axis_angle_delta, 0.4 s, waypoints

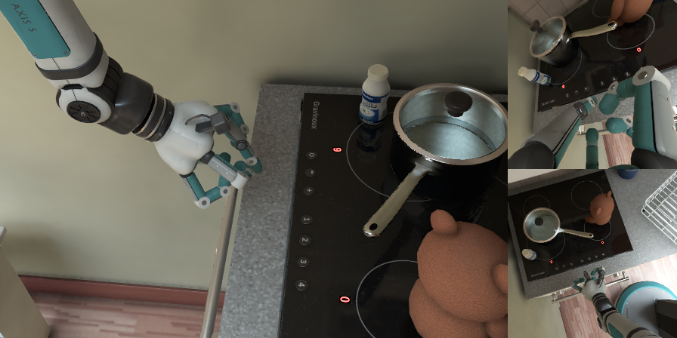R 527 -330 121, 33 -68 -65, -34 56 -75, 20, tips 0 0 147, 26 -9 109, 16 22 109, -16 21 108, -25 -8 108. Camera -6 -581 779, 60 28 -75, 38 -92 -4

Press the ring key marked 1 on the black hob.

position: -0.8 2.8 2.6; rotation: -0.92 -0.38 -0.07 6.1; gripper: 2.0; index: 0.0 0.0 0.0; middle: 0.0 0.0 0.0; ring: 0.0 0.0 0.0; little: 0.0 0.0 0.0
